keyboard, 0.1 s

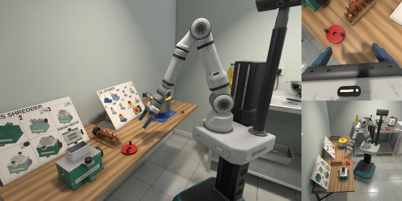R -55 418 865, -58 79 -17, -26 2 97, 107. Base. Camera 542, 0 31 95, 100 2 0

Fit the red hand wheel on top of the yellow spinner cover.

> a8 f8 s18 q2
